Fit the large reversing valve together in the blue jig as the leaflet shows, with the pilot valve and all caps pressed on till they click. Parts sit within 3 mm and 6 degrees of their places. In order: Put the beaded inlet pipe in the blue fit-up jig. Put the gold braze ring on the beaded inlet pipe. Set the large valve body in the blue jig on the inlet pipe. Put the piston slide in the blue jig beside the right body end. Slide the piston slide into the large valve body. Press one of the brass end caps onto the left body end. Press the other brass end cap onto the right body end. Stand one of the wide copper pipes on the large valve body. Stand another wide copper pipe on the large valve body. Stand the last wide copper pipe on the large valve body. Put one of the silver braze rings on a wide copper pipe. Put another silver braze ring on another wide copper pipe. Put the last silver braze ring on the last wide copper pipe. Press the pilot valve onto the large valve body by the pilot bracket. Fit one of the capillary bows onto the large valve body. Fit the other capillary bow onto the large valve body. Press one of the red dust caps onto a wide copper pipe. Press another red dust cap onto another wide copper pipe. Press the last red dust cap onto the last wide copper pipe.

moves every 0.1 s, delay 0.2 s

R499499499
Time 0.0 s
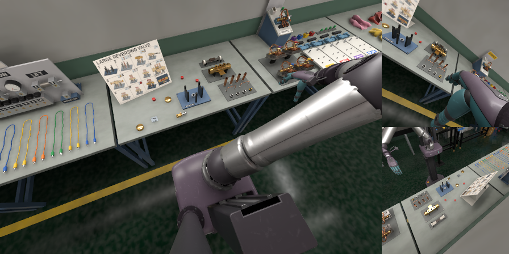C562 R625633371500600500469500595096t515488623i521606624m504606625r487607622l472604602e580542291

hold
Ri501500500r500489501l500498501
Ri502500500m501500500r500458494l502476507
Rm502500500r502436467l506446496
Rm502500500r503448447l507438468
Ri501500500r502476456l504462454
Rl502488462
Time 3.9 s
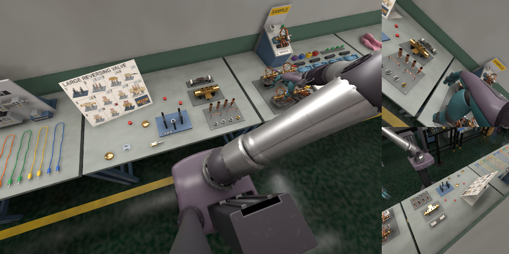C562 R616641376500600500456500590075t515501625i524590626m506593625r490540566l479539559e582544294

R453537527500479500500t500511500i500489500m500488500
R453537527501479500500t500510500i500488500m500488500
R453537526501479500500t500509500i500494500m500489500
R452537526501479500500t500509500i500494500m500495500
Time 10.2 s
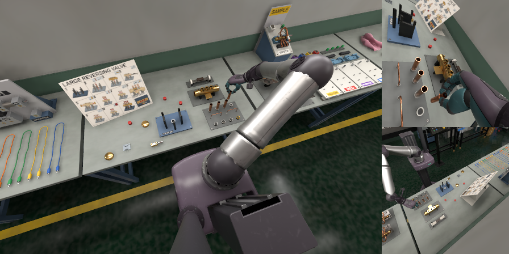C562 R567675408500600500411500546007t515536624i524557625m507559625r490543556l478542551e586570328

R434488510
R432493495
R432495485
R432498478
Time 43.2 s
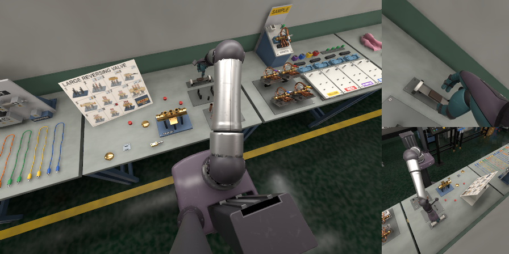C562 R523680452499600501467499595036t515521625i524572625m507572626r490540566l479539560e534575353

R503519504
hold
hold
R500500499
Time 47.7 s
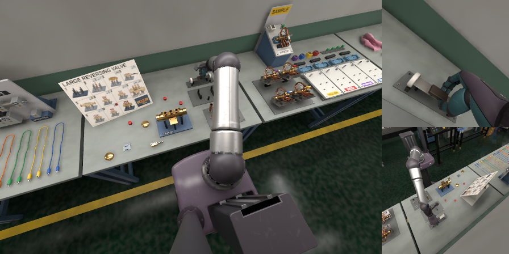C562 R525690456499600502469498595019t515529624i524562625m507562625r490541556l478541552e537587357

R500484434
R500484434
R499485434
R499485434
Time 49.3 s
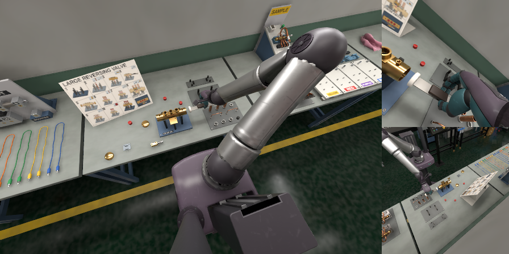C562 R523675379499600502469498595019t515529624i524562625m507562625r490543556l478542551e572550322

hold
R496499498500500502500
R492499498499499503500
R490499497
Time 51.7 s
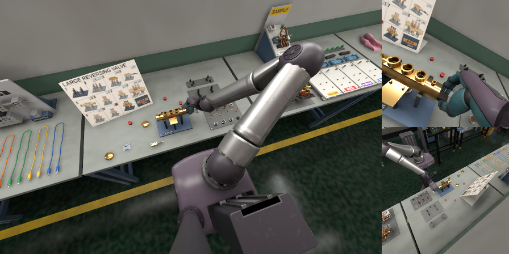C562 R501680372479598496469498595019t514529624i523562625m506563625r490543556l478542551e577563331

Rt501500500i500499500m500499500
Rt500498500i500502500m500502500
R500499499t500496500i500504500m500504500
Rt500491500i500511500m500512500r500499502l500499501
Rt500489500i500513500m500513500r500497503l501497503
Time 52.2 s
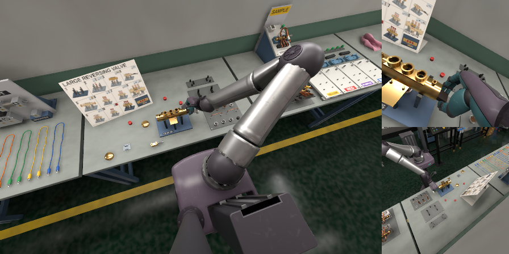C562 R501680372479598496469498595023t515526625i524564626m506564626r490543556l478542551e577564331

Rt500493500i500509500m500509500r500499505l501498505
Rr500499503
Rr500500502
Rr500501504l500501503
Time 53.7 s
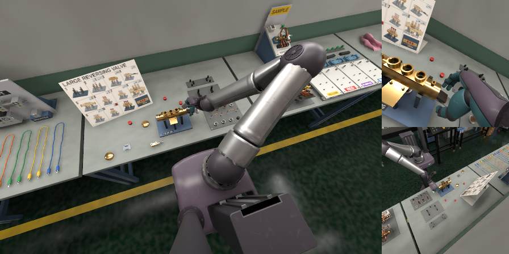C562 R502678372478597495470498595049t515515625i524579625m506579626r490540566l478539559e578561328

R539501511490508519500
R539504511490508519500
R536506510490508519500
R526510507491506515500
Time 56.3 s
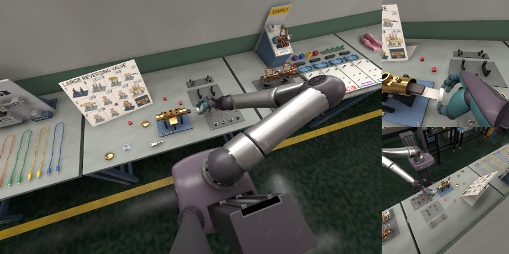C562 R516686376444580480483513598035t515521625i524572626m506570625r490540566l478539559e599579320

hold
Rt501507499i499494499m500497500r500500497
Rr500500497l500500498
Rl500500498
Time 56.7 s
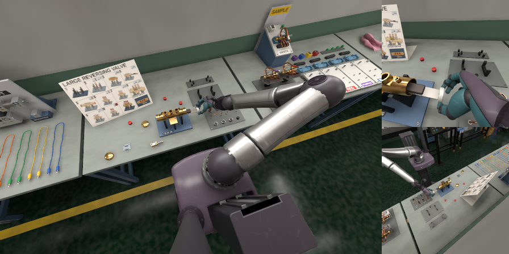C562 R516686376444580480483513598032t515523624i524572625m506567624r490540564l479539557e599579320

R500500499i499493499r500500497l500501498
hold
R500498499501500498500t501507499m500499500r500501497l500501498
R499493499502500496500
R498488498504500493500t501506499i500494499m500501500l500501498
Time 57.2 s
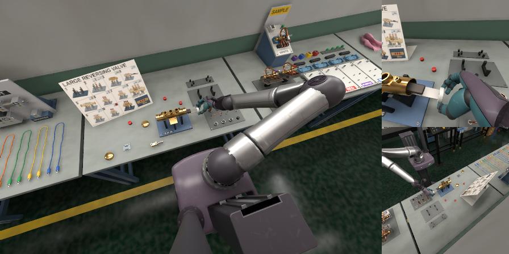C562 R516686376444580480483513598030t515523624i524572625m506565624r490540560l479540554e599579320

R498484498505500491500t501504499i500495499r499502499
R497483498505500490500t501502500r499501501l500500501
R496483498505499491500i499496500m500502501r500500502
R493487497t500504499i499495499m500501500l501499502
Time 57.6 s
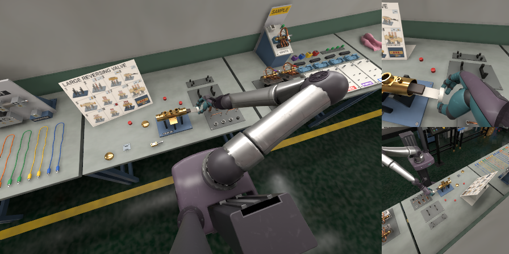C562 R516683376449584483484511598031t515523624i524572626m506565624r490541558l478541552e596574319

R490491496501499500500t501506499m500499500
R486496495498500506500t501505499i500496499m500499500
R482499494496500511500t501506499i500495499m500499500
R478501492495500515500t501508499r500501499l500500499
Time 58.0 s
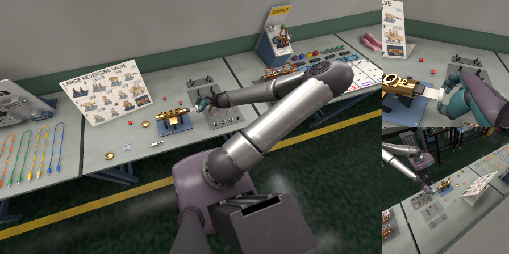C562 R515679376456589486484508598032t515522624i524572625m506566625r490541559l479540554e592567319

R476502491495500518500t501507499
R477502492495500517500
R482501494496500514500t501504500
R488500496497500509500t501503500i499496500m500501500l500500501
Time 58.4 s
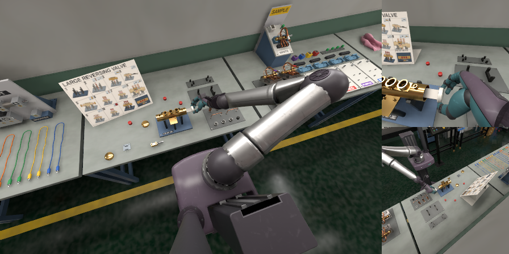C562 R507679373443580481483510598031t515523624i524572625m506566625r490542559l479540553e597576320

R494500497499500505500t501502500r500499501
Rr500499502l500500502
Ri500497499m500501500r500499503l500499502
Rt501502499l501499502
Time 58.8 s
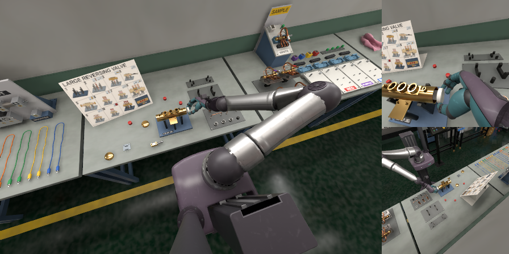C562 R502679372433571478481512597032t515522625i524572626m506566625r490542559l479540554e602585319

Rr500500502l501499502
Rt501502500r500500502
Rt501506499i499496499m500499500l500500501
R499500499t501510498i499494499m500497499r499500498l500501499
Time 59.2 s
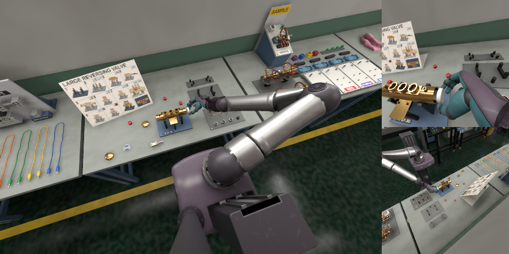C562 R502679372433571478481512597033t515522624i524572625m506567625r490541562l479539556e602586319

Rt501510498l500500498
Rr500500497l501501498
Rt502507499r500501497l501501498
Rt502506499l500501498
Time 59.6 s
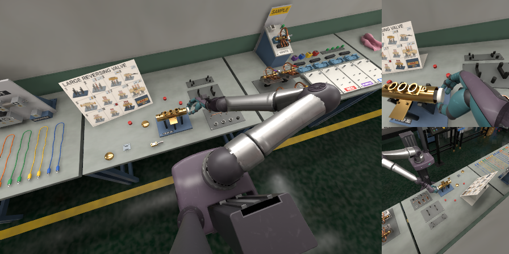C562 R502679372433571478481512597030t515523624i524572625m506565624r490541561l479540556e602586319

Rt502505499i499494499m500501500r500501498l500500498
Rt501504500i499495500m500502501l500500499
R497499497t501503500
R495499496500501499500i500495499r500500501l500500501
R493499496i500496499r500500502
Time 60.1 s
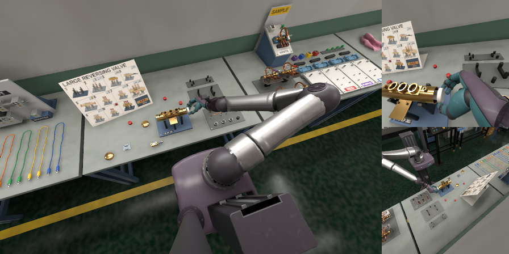C562 R502679372433571478481512597031t515523624i523572626m506566624r490542558l479540553e602586319

R493499496t501503499i500497499m500501500r500499502l500500502
R494499497r500499502l501499502
R495499497t501502499r500499502l501499502
Rt501503500r500500502l500499502
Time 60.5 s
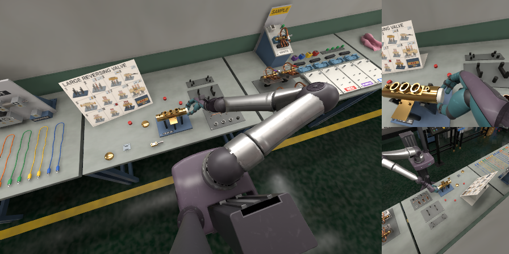C562 R500679371433571479482512598032t515522624i524572626m506567625r490541560l478540554e602587320

R497500498t501508499i499494499m500498499r499500500l500501500
Rt501509499m500497499r500501498l500501498
hold
Rr500501497l500501498
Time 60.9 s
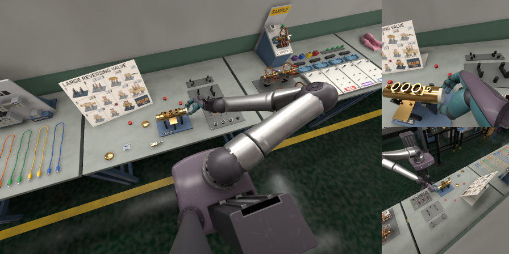C562 R499679370433571479482512598031t515523624i523572626m506566624r490541562l479540556e601587321

Rt501505499i500495499
Rt500502500i500498500m500501500r499500500l500500501
Rt500499500i500501500m500502500r500500502
Rt500497500i500503500m500504500
Rt500495500i500505500m500506500r500500501
Rt501493500i500506500m500510501r500500502l501499502
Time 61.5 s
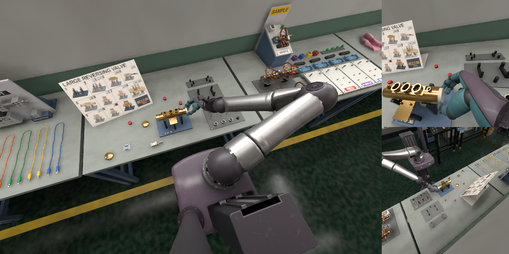C562 R499679370433571479482512598032t514522624i523573626m506565624r490542560l478541555e601587321

Rl501499503
Rt501498500i500501500m500506501r500500502l501499503
Ri500499500r500500502l500499502
Rt500501500r500500502l500500502
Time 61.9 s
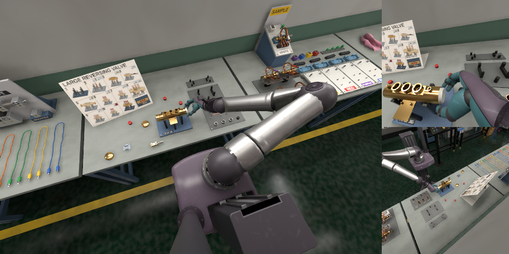C562 R499679370433571479482512598047t515515624i523579626m506575625r490542562l479540557e601587321

hold
Rr500499501
Rr500499501
hold
R501499499r500499501
R507499499
R514500497
R518500489
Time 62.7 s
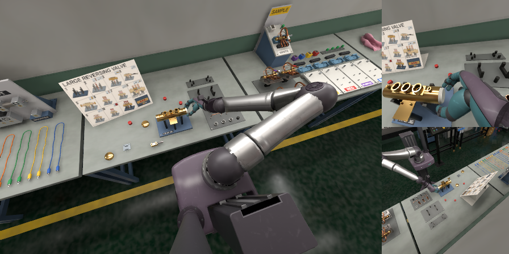C562 R499679370433571479482512598046t515516624i523578626m506577625r490540565l479539559e602587321

R516500480
R507499477500499501500
R499499480
R492500487
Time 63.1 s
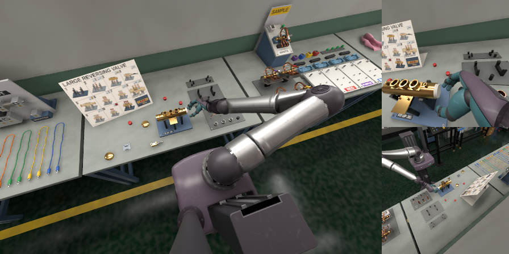C562 R504679368433571479482512598046t515516624i523578626m506577625r490540566l479539559e604586316

R489500492
R488500495
R489499496
R492499497
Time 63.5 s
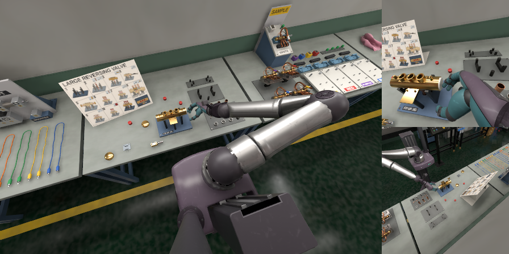C562 R503679363433571479481512598046t515516624i523578626m506577625r490540566l479539559e606588313

hold
Ri501499499
hold
hold
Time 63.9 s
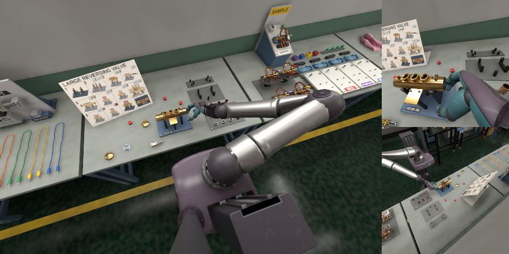C562 R500679362433571478481512597046t515516624i523578626m506577625r490540566l479539559e606589315

R508498501t500493500i500508500m500508500
R516494503i500509500
R522483502
R521473495501499499500i500502500
R510473476502496498500
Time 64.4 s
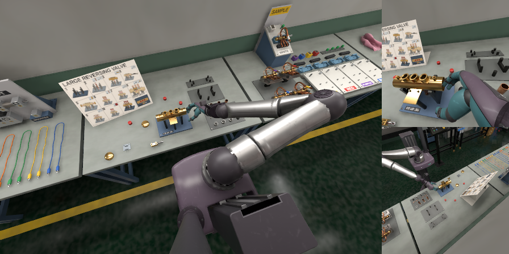C562 R502678362433571478481512597056t515512624i524583625m506583625r490540566l479539559e606587314

R495480458504493497500
R473489451506488496500i500499500
R457494456509485495500
R444497464510482494500e487512540
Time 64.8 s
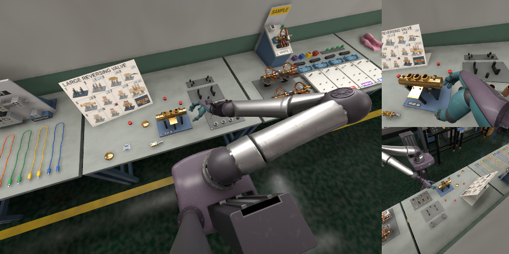C562 R506670356435572478478510597061t515509624i524585625m506585625r490540566l479539559e606576305

R439498469510481494500
R437499470510481494500
R437499471510481494500
R437499470510482494500
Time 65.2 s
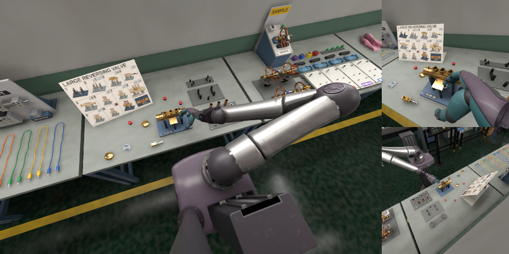C562 R490669343444579474460502592061t515509624i524584625m506585625r490540566l479539559e602579314

R437498471510482494500
R437499471510482494500e421493556
R437498471511482494500e414490547
R437499470511482494500e411486537
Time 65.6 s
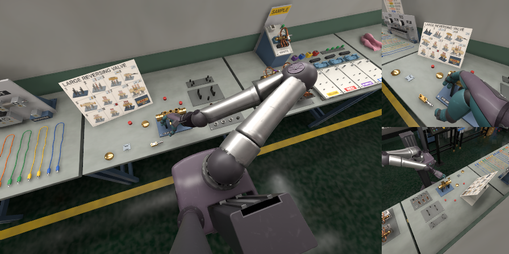C562 R467669331458587473439495579061t515509624i524584625m506585625r490540566l479539559e576578342

R438498470511481494500e406482523
R438499469510481494500e406478511
R438498470510481494500e408477499
R438499469510482494500e410477489
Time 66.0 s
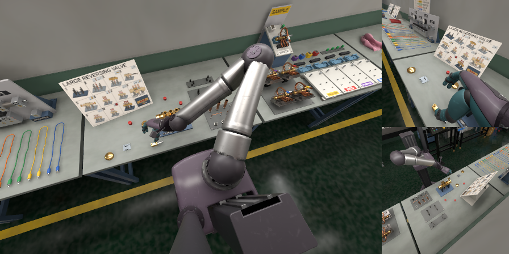C562 R446669322470592476422491562061t515509624i524584625m506585625r490540566l479539559e545573351

R438498470510482494500e414477479
R439499470511482494500e418477471
R439498470511482494500e423478463
R439499470511481494500e426480455
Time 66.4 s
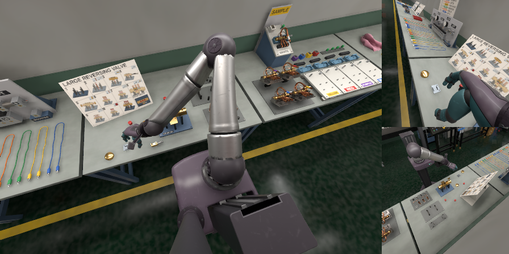C562 R428669313481596481411491545061t515509624i524584625m506585625r490540566l479539559e522567348

R439501471510482494500e430483449
R439507475510482494500e433492449
R441516482509484495500e437505453
R448529494508487496500
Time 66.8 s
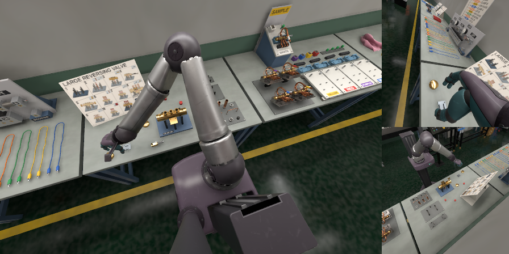C562 R407670304492599491403494524061t515509624i524584625m506585625r490540566l479539559e496560334

R458541506505490498500
R471549515503494499500
R483551519
R492544515
